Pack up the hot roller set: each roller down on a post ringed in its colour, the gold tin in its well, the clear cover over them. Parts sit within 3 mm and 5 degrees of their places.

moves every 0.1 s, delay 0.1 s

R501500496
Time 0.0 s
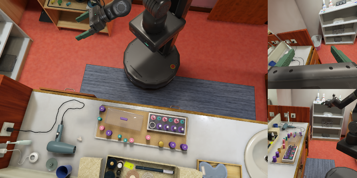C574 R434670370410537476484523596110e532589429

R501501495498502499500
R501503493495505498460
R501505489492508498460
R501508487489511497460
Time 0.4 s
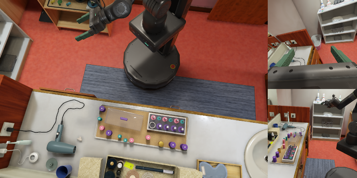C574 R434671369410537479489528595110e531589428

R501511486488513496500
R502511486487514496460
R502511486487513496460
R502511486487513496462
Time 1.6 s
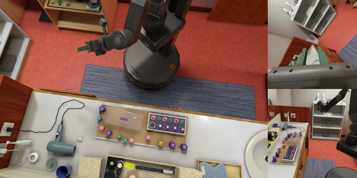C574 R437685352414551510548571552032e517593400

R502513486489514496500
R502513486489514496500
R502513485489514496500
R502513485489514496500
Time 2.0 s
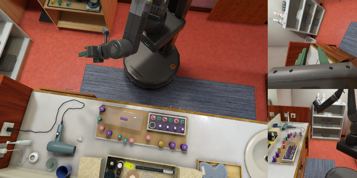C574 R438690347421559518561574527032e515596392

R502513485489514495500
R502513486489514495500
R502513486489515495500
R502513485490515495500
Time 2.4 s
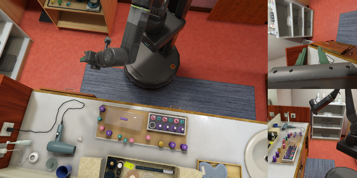C574 R439695341430568524570572500032e513599385

R502513485490515495500
R502513485490515495500
R502513486490515495500
R503513485490515495500
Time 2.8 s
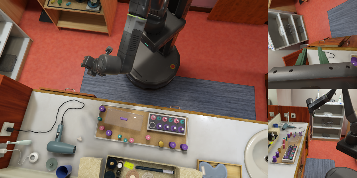C574 R440701335442577527572564472032e511602378

R502513485491515494500
R502514485491515494500
R502513485491515494500
R503513485491515494500
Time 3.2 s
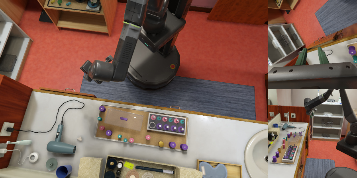C574 R441706329456585528567552447032e508606373

R503513484491515494500
R503514484492514493500
R502513485492514493500
R502513485492515493500
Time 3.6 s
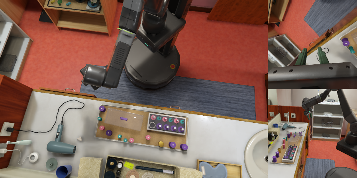C574 R442711323471592524557537427032e504610369

R502513485492515493500
R503514484492515492500
R502513484493515492500
R502513484493514492500
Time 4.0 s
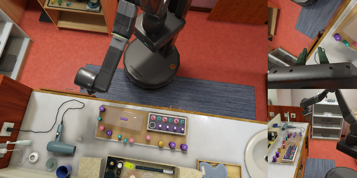C574 R444716317487598518541522412032e500613365

R502513485493514492500
R502512485493514491500
R503513485494514491500
R503513484494514491500
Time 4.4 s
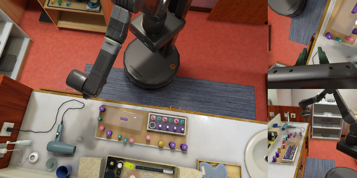C574 R445721310503600509523508403032e495617363

R502513485494513491500
R502512485494513491500
R502512485494513491500
R501512485494512491500
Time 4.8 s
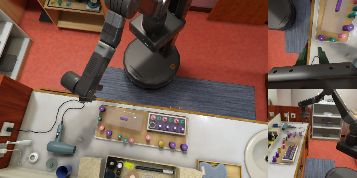C574 R446727304517599498502498400032e490621360

R502512485495512490500
R502512486495512490500
R501511486495511490500
R502511486495510490500
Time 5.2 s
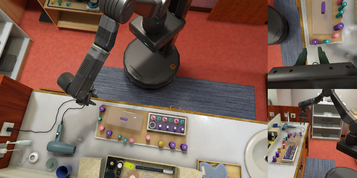C574 R447731299530594486483491402032e485626359

R502511486496510491500
R502511487496510491500
R501510487495510490500
R501511487496509490500
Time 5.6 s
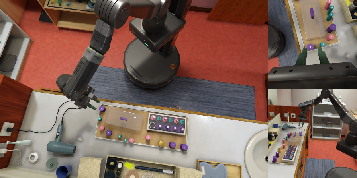C574 R448735293540588474467488407032e480630357

R501511487496509490500
R502510487496509491500
R501509488496508491500
R501510488496507491500
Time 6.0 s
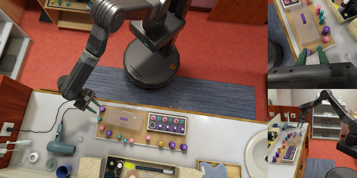C574 R449739288548579463452488413032e475635356

R501510489497507491500
R501509488497507491500
R501509489497507491500
R501509489497506491500
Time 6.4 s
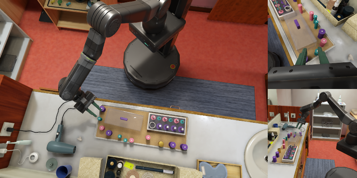C574 R450742283554570454442492419032e471641355

R501509489497506491500
R500509489497506491500
R501509491497505492500
R501508491497504493500
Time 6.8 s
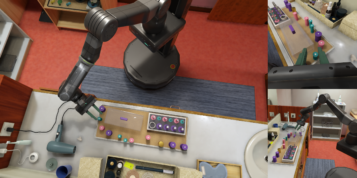C574 R450746279559560446434497425032e467647354

R500506492498504494500
R499505494498503496500
R500504497499501497500
hold
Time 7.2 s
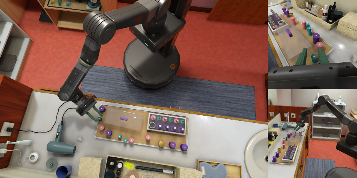C574 R451747277560553441430500428032e465651353

R500502498500500500500
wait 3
R499503499
R499504498
R499504497
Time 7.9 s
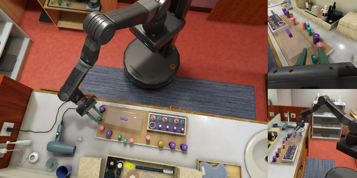C574 R451748277561553441430500428032e464652353

hold
hold
hold
R499508498
R498515498
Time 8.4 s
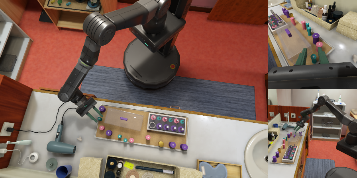C574 R451748276561553441430500428032e464652353

R498520498
R499520498
R499515499
R500510499
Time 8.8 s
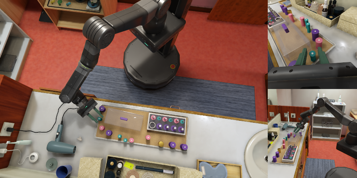C574 R450755276561553441430500428032e463657351

hold
R500503498
R499502499500500500484
hold
hold
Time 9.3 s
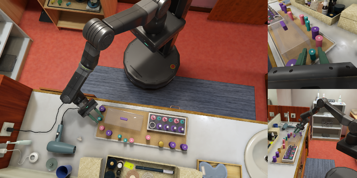C574 R450757276561553441430500428032e462659351

hold
hold
hold
R500501498
R500494498500500500496
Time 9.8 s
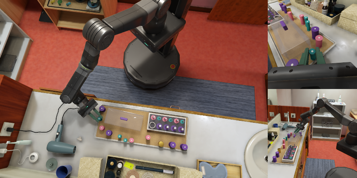C574 R450757276561553441430500428019e462659351

R500485498
R500473499
R502464499
R515462498501499500500
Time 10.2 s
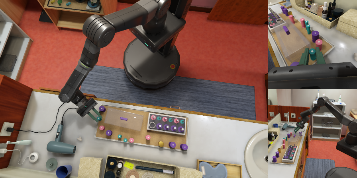C574 R450750276561553441430500429019e464653353

R531467497501498500500
R542476496500497500500
R547485497500496500500
R550491497500496499500
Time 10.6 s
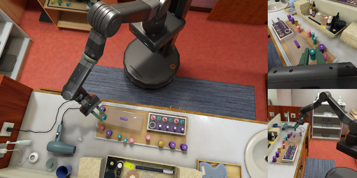C574 R462734276562553442432500427019e473639355

R551494497500497499500
R552496497500497500500
R551498497500497500500
R551500496500497500500
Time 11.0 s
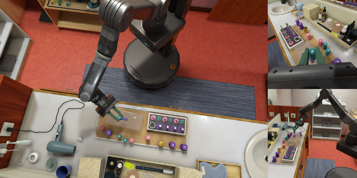C574 R485730275565553445436500424019e485631354

R551501496501496500500
R552501497501496500500
R552503497500497500500
R551503497500497500500
